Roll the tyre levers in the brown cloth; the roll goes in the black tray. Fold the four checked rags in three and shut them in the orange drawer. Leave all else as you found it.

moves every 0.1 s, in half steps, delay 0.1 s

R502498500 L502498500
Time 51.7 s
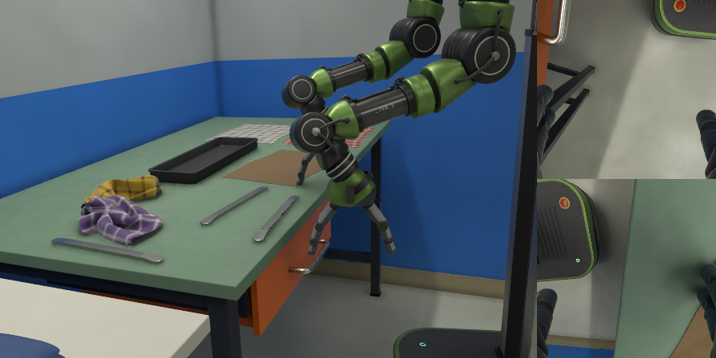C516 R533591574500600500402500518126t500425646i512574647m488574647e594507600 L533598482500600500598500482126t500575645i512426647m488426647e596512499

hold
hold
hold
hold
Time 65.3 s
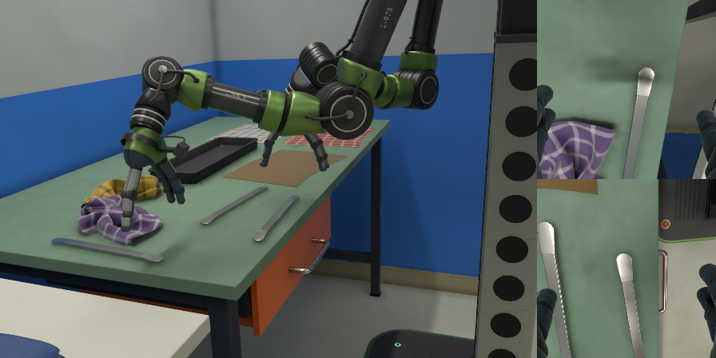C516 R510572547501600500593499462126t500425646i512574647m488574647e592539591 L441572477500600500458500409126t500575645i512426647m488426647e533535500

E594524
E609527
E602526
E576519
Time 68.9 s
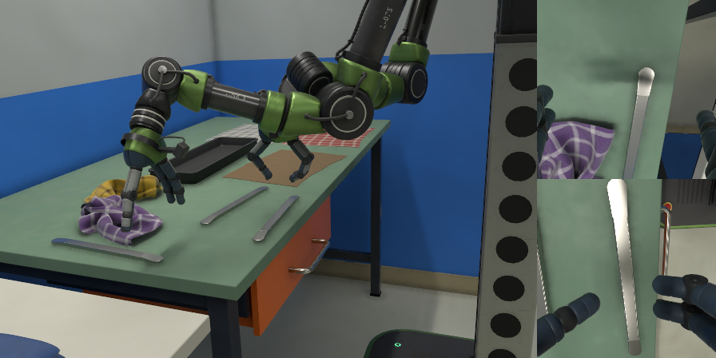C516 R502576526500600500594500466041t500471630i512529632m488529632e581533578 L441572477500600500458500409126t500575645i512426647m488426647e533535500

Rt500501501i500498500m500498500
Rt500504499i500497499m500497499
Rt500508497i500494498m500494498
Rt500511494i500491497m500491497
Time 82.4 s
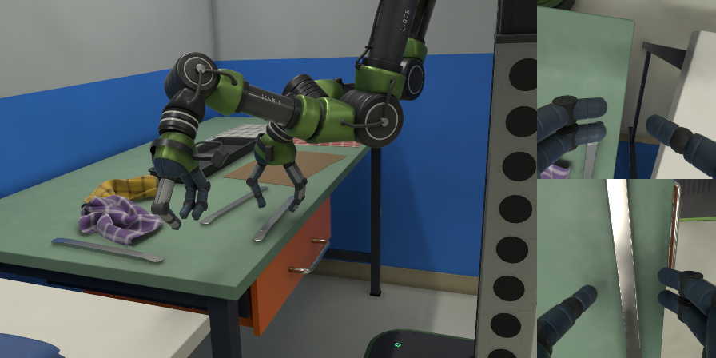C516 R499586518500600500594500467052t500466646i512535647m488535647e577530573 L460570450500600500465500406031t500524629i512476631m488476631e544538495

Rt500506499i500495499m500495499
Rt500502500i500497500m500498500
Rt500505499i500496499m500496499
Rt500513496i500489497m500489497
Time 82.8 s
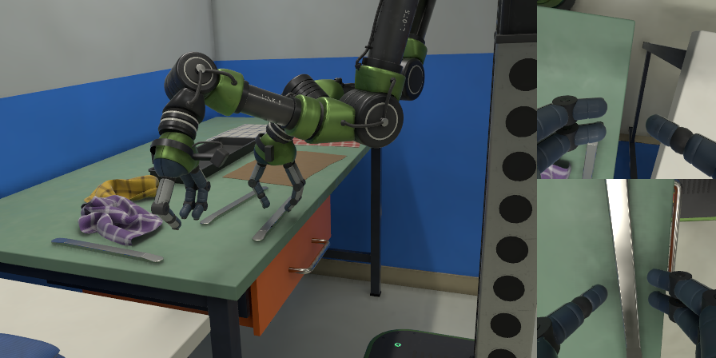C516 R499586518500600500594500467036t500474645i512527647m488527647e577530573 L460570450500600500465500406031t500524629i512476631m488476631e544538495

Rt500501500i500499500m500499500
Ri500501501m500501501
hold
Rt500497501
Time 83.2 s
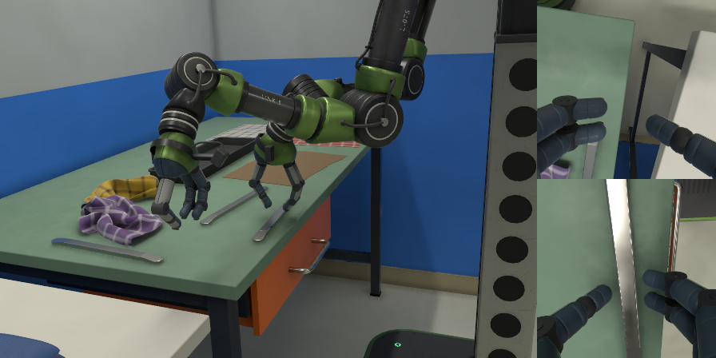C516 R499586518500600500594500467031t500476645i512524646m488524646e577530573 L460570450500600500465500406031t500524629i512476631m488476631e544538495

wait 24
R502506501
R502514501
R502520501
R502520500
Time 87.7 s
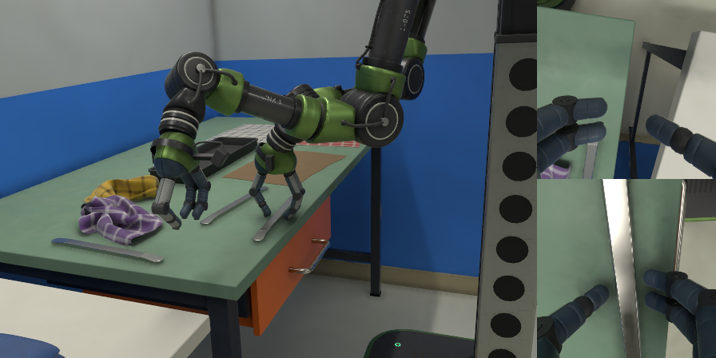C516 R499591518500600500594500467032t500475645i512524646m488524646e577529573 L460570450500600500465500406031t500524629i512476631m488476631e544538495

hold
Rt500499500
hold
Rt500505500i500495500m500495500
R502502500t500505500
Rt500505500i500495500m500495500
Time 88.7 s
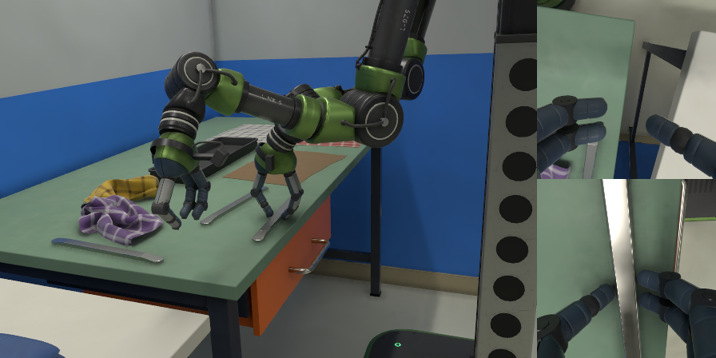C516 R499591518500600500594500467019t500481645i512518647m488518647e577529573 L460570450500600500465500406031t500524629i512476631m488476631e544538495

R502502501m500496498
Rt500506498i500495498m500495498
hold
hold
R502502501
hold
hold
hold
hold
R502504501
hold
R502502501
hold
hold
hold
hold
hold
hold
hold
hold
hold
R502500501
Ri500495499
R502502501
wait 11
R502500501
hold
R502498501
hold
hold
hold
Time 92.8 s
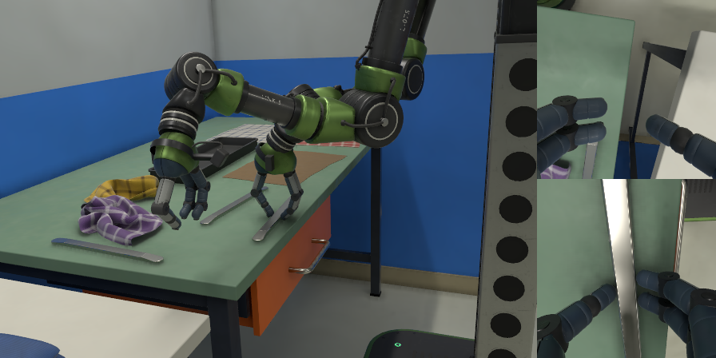C516 R499591518500600500594500467018t500482645i512518646m488517646e577530573 L460570450500600500465500406031t500524629i512476631m488476631e544538495

hold
hold
R502500501
hold
hold
R502498501
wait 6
R502498501
R502496501
hold
hold
hold
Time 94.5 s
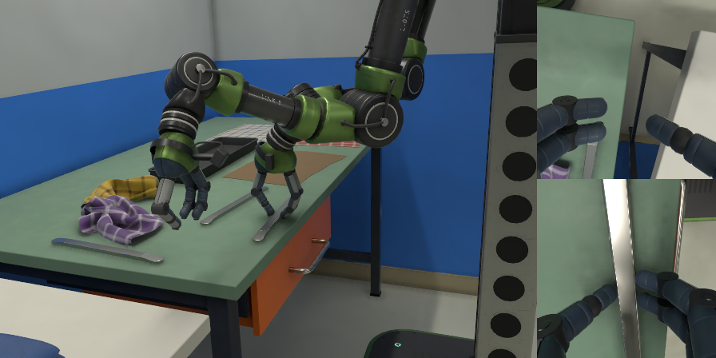C516 R499591518500600500594500467016t500483645i512516646m488516646e577530573 L460570450500600500465500406031t500524629i512476631m488476631e544538495

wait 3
R502498501
hold
hold
Ri500496499m500498500
hold
Rm500498500
hold
hold
Rt500501500i500498500m500499500
Rt500499500i500501500m500501500
Rt500498500i500502500m500502500
Rt500497500i500503500m500503500
hold
Rm500502500
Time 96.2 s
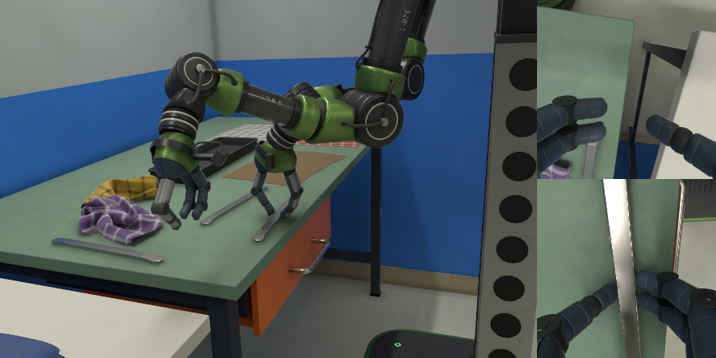C516 R499590518500600500594500467017t500483644i512517646m488517646e577530573 L460570450500600500465500406031t500524629i512476631m488476631e544538495

hold
Rt500498500i500502500m500501500
Rt500498501m500501500
Rt500498501m500501500
hold
Rt500499500
hold
R502500501
R502504501
R502506501
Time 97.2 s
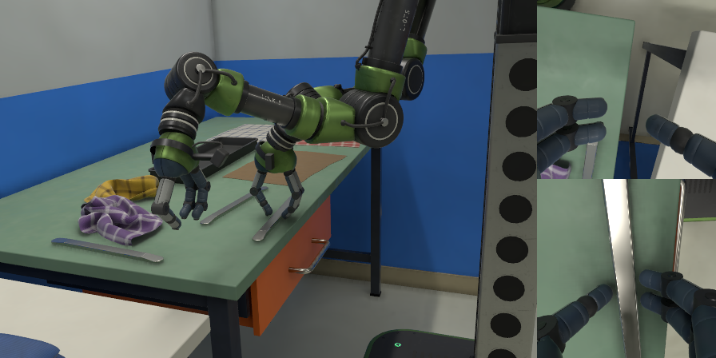C516 R499590518500600500594500467024t500478645i512520646m488520646e577530573 L460570450500600500465500406031t500524629i512476631m488476631e544538495

R502506501
R502504501
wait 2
Rt500504500i500496500m500496500
hold
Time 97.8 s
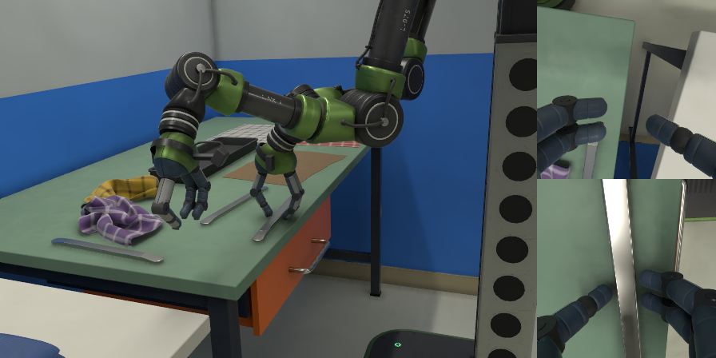C516 R499591518500600500594500467024t500479645i512520646m488520646e577530573 L460570450500600500465500406031t500524629i512476631m488476631e544538495

Rt500504500i500496500m500496500
Rt500501500i500499500m500499500
Rt500503499i500497499m500497499
hold
Rt500504499m500496499
Ri500497499
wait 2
R503502503
R505502505
R508502508
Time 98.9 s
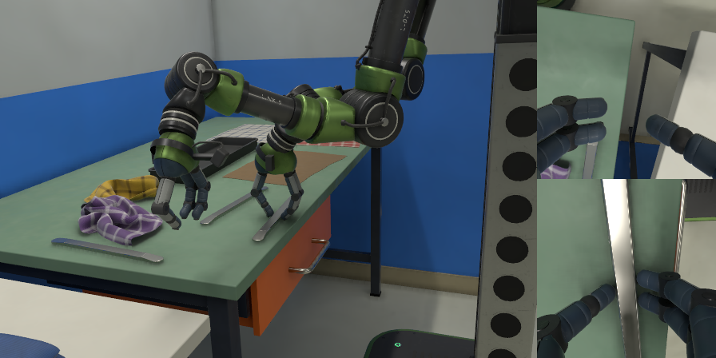C516 R499591518500600500594500467019t500481645i512518646m488518646e577530573 L460570450500600500465500406031t500524629i512476631m488476631e544538495

R512502514500502498500
R517502519
R520502522
R522502523502504500500
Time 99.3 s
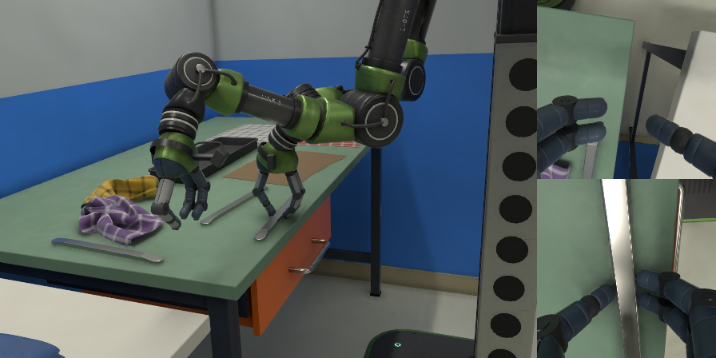C516 R500591519500600499594500466019t500481645i512518646m488518646e578531574 L460570450500600500465500406031t500524629i512476631m488476631e544538495

R523502525
R523502525500504500500
R522502523500504500500
R523502525
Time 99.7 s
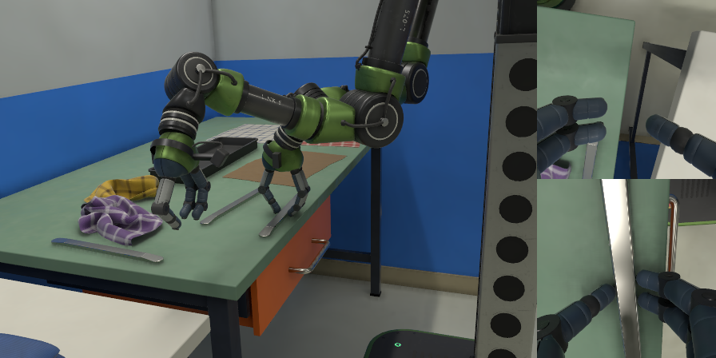C516 R503591523500600500594500465019t500481645i512518646m488518646e581533577 L460570450500600500465500406031t500524629i512476631m488476631e544538495

R523502525500504500500
R523502525
R523502525
R523502525501502498500
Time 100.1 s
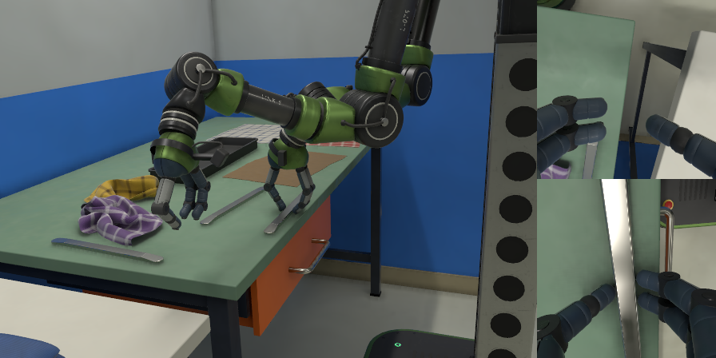C516 R506591527500600499593500463019t500481645i512518646m488518646e584535581 L460570450500600500465500406031t500524629i512476631m488476631e544538495

R525502525
R524502523
R524502523
R525502525500500500500
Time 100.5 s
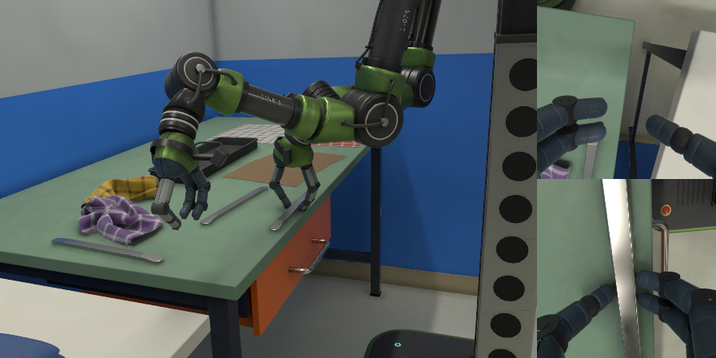C516 R509591530500600500593500462019t500481645i512518646m488517646e587536584 L460570450500600500465500406031t500524629i512476631m488476631e544538495

R523502525
R523502525
R522502523
R521502520
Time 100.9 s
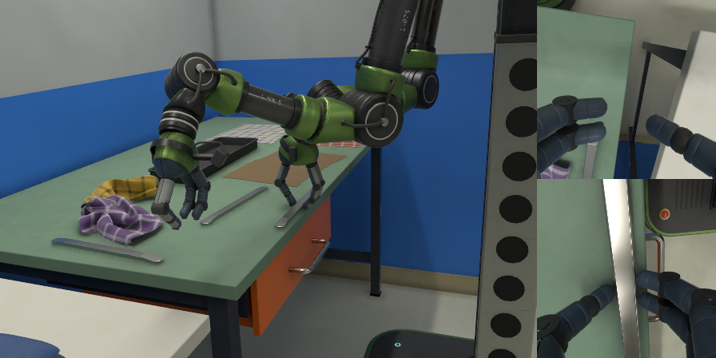C516 R513591534500600500593500462019t500481645i512518646m488517646e591538588 L460570450500600500465500406031t500524629i512476631m488476631e544538495

R518502516
R514502513
R511502510
hold
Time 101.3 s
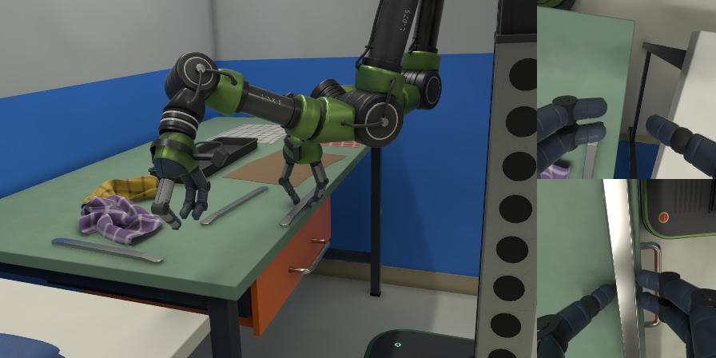C516 R515591536500600500593500462019t500481645i512518646m488517646e593539590 L460570450500600500465500406031t500524629i512476631m488476631e544538495

hold
R505502503
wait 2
R507502502
hold
R508502500
R510502500
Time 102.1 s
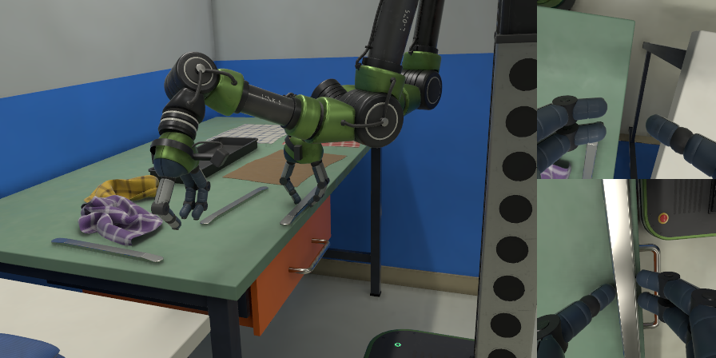C516 R515591537500600500593500462019t500481645i512518646m488517646e594539590 L460570450500600500465500406031t500524629i512476631m488476631e544538495

R512502499
R514502497
R512504497504500507500
R512506497505500513500
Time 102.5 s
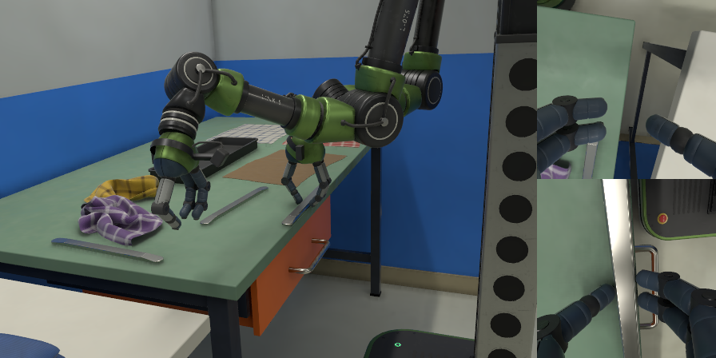C516 R516591536500600500593500462019t500481645i512517646m488517646e594539590 L460570450500600500465500406031t500524629i512476631m488476631e544538495

R510506500509500518500
R508508500509500520500
R508508500510500522500t500505498i500499500m500498499
R506508501510500522500
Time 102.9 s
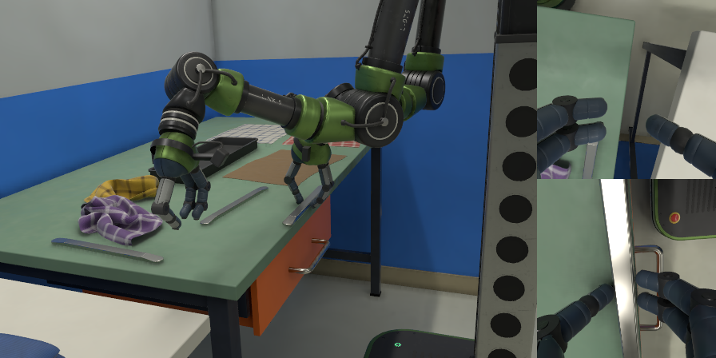C516 R517592536490599504592511462019t500480646i512517646m488517646e596540591 L460570450500600500465500406031t500524629i512476631m488476631e544538495

R506508501507500521500
R506506501506500517500
R506506501505500511500
R504504501504500507500
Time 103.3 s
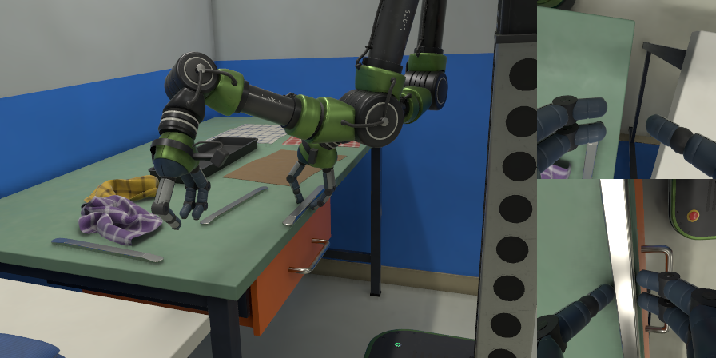C516 R517592536479597508590523463020t500480645i512518646m488517646e599540592 L460570450500600500465500406031t500524629i512476631m488476631e544538495

R504504501
hold
hold
Rt500508498i500497500m500496500
Rt500515495i500491498m500491498
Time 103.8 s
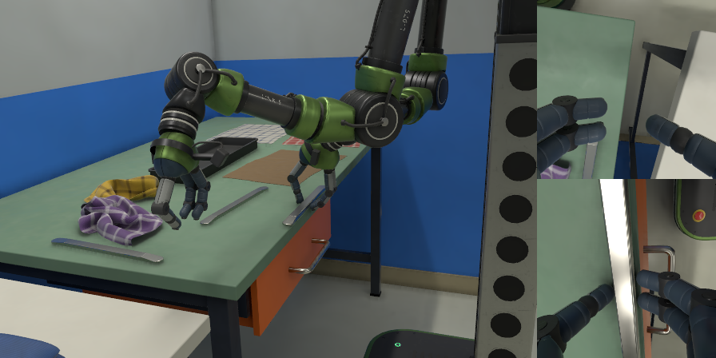C516 R517592536476597510589526464020t500480645i512518646m488517646e599540592 L460570450500600500465500406031t500524629i512476631m488476631e544538495

Rt500516494i500490497m500490497
Rt500516494m500489496
Rt500517494i500490496
Rt500517493i500489496m500488496
Rt500518493i500488496
hold
Rt500519492i500487495m500486495
hold
Rt500521491i500486494m500485494
hold
Rt500522490i500485494m500484494
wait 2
R504500501
R502498501
R502494501
R499488504
R495484505500500498500t500522490i500484494m500483493
R492480508497500497500
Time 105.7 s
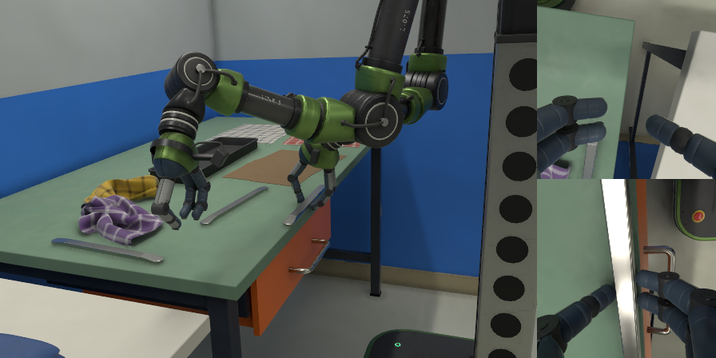C516 R517592536477597510590525464018t500482644i512517646m488517646e599540592 L460570450500600500465500406031t500524629i512476631m488476631e544538495

R490480509497500495500
R490482509497500495500
R490484509
R494484508499500496500t500521491i500482493
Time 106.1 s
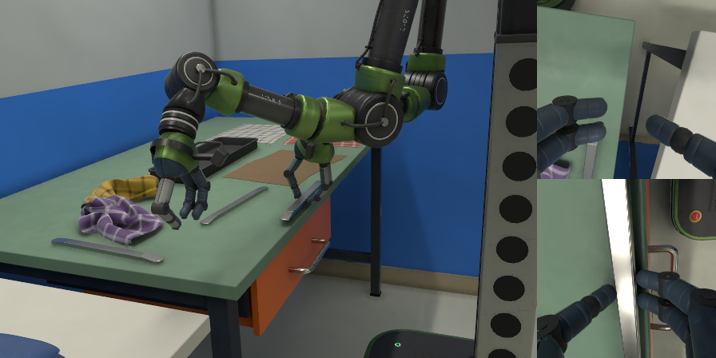C516 R515589537479598508590522463018t500482644i512517646m488517646e599540592 L460570450500600500465500406031t500524629i512476631m488476631e544538495

R498488507
R499490504
hold
hold
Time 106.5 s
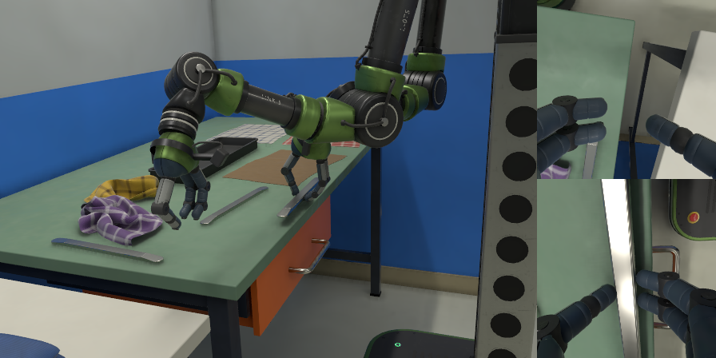C516 R514588538481598508591521463018t500482644i512517646m488517646e598540592 L460570450500600500465500406031t500524629i512476631m488476631e544538495

hold
hold
R502498501
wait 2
R501496506
R501494512498500499500
R500488525498502499500
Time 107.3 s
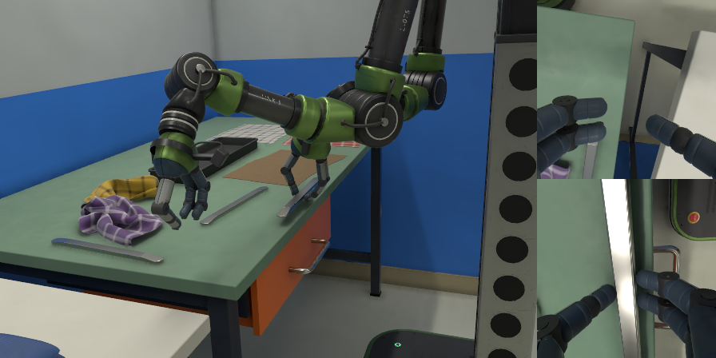C516 R514588539481598508591521463018t500482644i512517646m488517646e598540592 L460570450500600500465500406031t500524629i512476631m488476631e544538495

R499484539497502497500
R499480554497504497500
R498478566497504495500
R498478577499504494500
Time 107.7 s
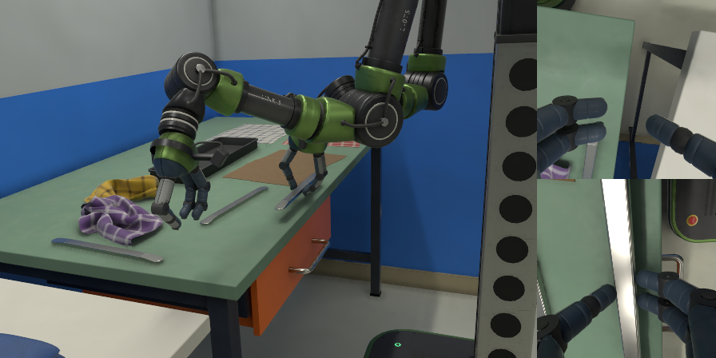C516 R513585546483598506590518461018t500482644i512517646m488517646e600541596 L460570450500600500465500406031t500524629i512476631m488476631e544538495

R499480581499504494500
R502486584499504494500
R502490584497506497500
R504494585497506497500
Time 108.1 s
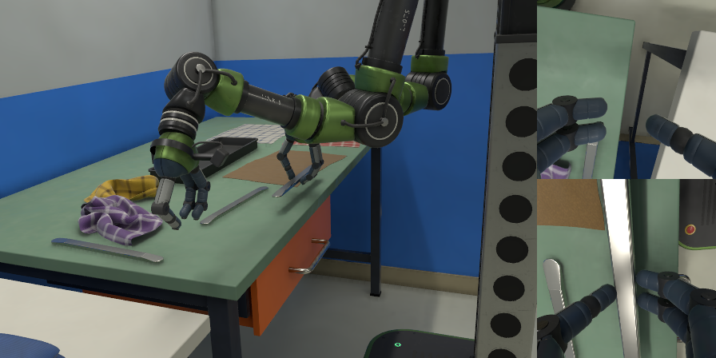C516 R513583558487599505590514459018t500482644i512517646m488517646e603541600 L460570450500600500465500406031t500524629i512476631m488476631e544538495

R504496585497504497500
R506498585499504496500
R506498585499504496500
R506498585499504496500
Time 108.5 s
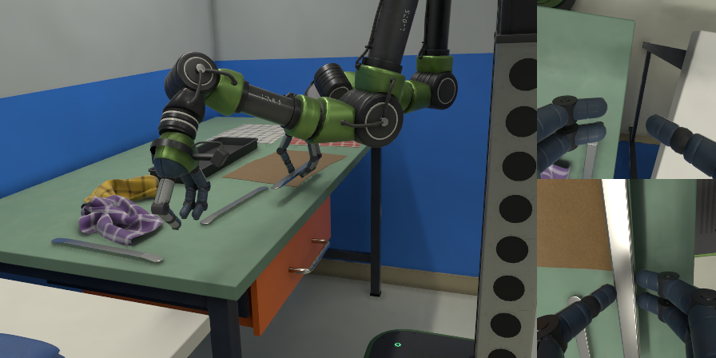C516 R513583572489599504589511457018t500482644i512517646m488517646e608542605 L460570450500600500465500406031t500524629i512476631m488476631e544538495

R506498585499504496500
R506498585499504496500
R506498585499504496500
R507498587497504497500
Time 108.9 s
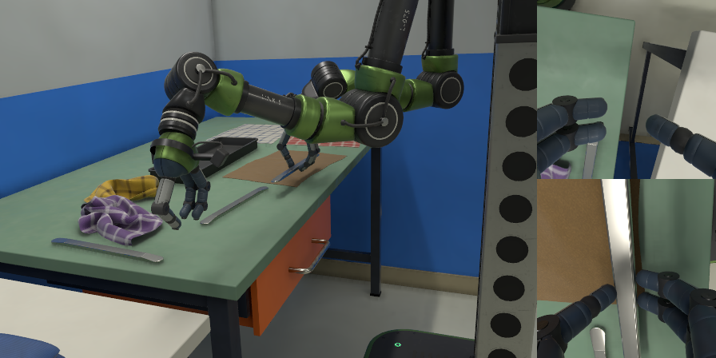C516 R514583586492600503589509455018t500482644i512517646m488517646e613542607 L460570450500600500465500406031t500524629i512476631m488476631e544538495

R504496585497504497500
R505498587499504496500t500520492i500482492m500482492
R504498585500504498500
R506498585500504498500
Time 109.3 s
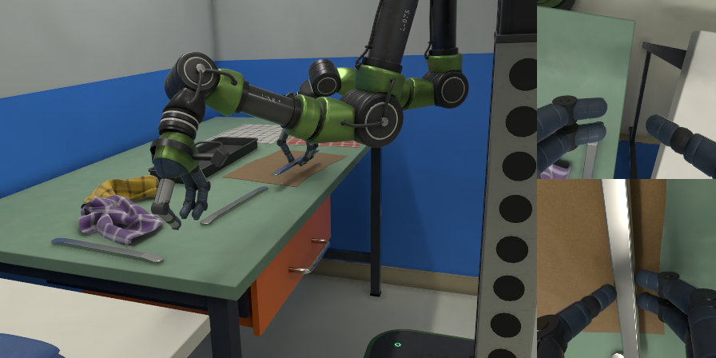C516 R515583601495600502588506452018t500482644i512517646m488517646e617541607 L460570450500600500465500406031t500524629i512476631m488476631e544538495

R506500585499504496500
R505506581499504494500
R504516577499504494500
R503524563499502494500
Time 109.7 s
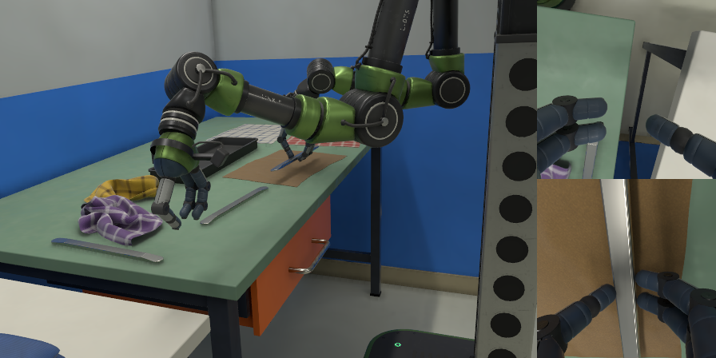C516 R515584614498600501587502450018t500482645i512517646m488517646e617541606 L460570450500600500465500406031t500524629i512476631m488476631e544538495

R504528550499502496500
R504524534499500496500
R503518522
hold
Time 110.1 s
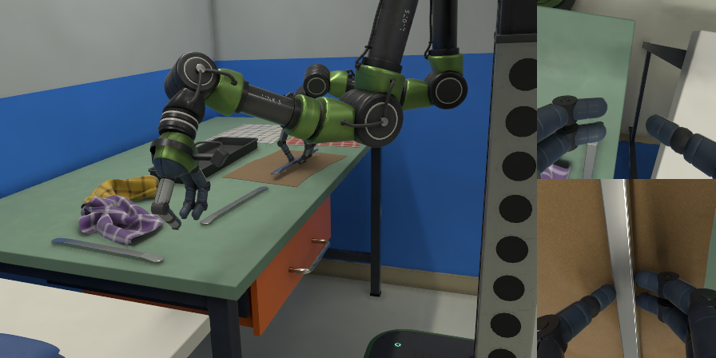C516 R515589621500600500587500450018t500482645i512517646m488517646e617541605 L460570450500600500465500406031t500524629i512476631m488476631e544538495

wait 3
R502498501
R502500501
hold
R502502500
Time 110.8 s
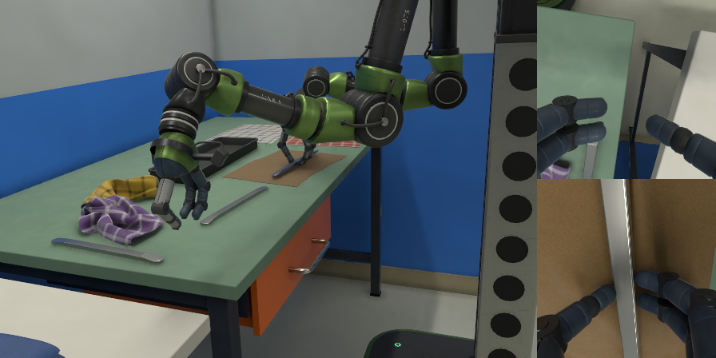C516 R515590622500600500587500450018t500482645i512517646m488517646e616542605 L460570450500600500465500406031t500524629i512476631m488476631e544538495

R502502500
R502502500
R502502501
R502502501
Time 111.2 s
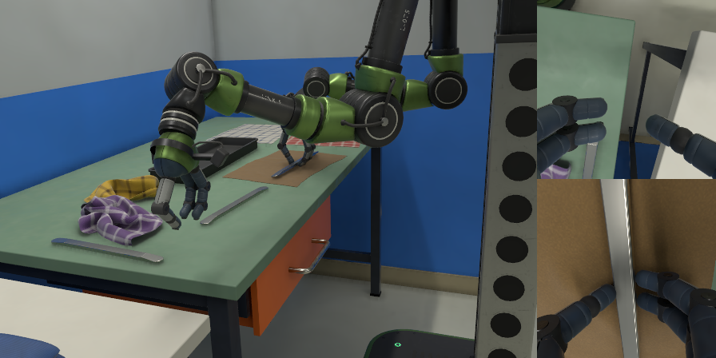C516 R515590622500600500587500450018t500482645i512517646m488517646e617542605 L460570450500600500465500406031t500524629i512476631m488476631e544538495

R502502501
R502502500t500522490i500483493m500483493
hold
R502502500
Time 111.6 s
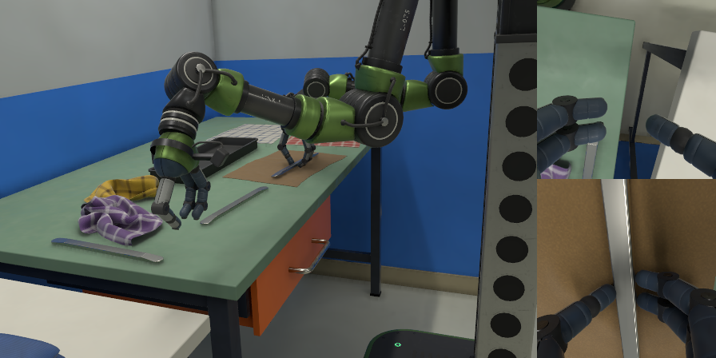C516 R515591622500600500587500450018t500482644i512517646m488517646e617541605 L460570450500600500465500406031t500524629i512476631m488476631e544538495

R502498501
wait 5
R502498500t500520491i500485494m500485494
Rt500511496i500492497m500493497
Rt500499500i500502500m500502500
Rt500494501i500506500m500506500
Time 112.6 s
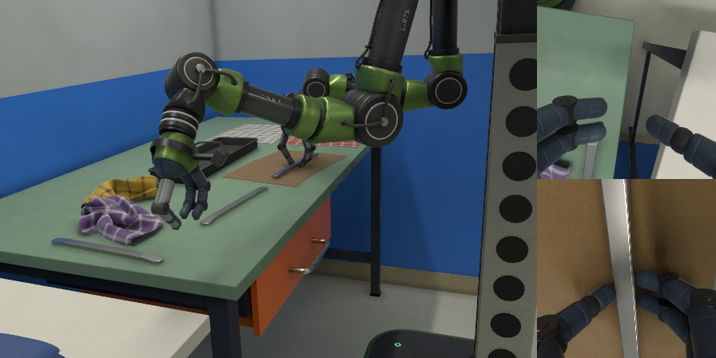C516 R515591622500600500587500450018t500482644i512517646m488517646e617542605 L460570450500600500465500406031t500524629i512476631m488476631e544538495

Rt500493501i500506500m500506500
Rt500493501
Rt500497500
Rt500499500
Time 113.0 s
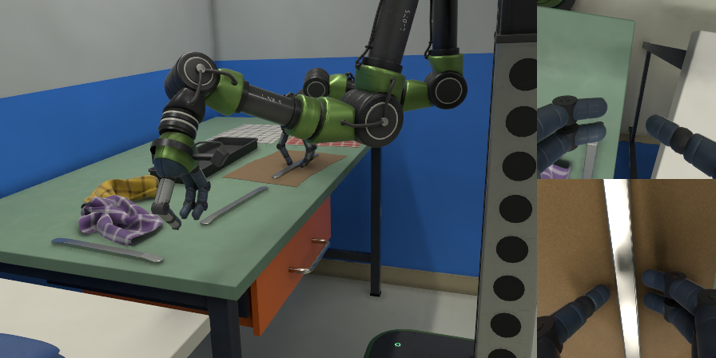C516 R515591622500600500587500450030t500475645i512523646m488523646e617541605 L460570450500600500465500406031t500524629i512476631m488476631e544538495

Rt500501500
Rt500502500i500499500m500499500
R502494501t500505498i500496499m500496499
R502488501t500507498i500495499m500495499
R502476500t500505499
R500460498t500496502i500503501m500503501
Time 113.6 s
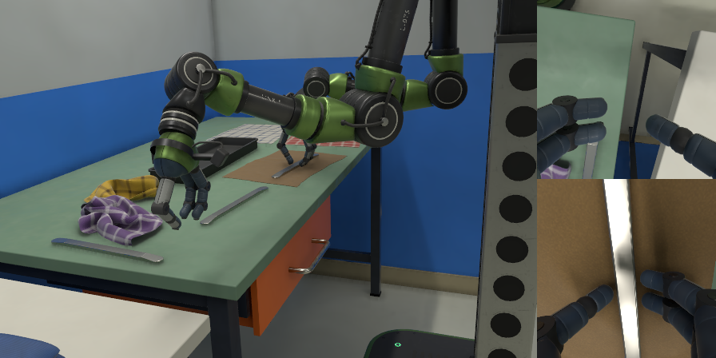C516 R516590622500600500587500450023t500480644i512520646m488520645e617542605 L460570450500600500465500406031t500524629i512476631m488476631e544538495

R491454482
R480456460t500495501i500503501
R470470435
R462482419
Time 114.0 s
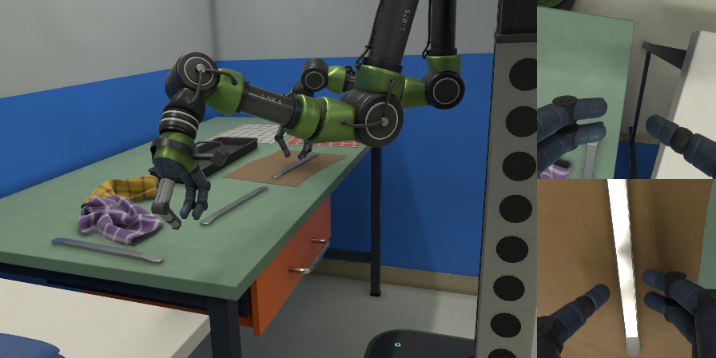C516 R513583617500600500587500450031t500476645i512523647m488523646e613542606 L460570450500600500465500406031t500524629i512476631m488476631e544538495

R458490412
R457494408
R454496406
R454498406
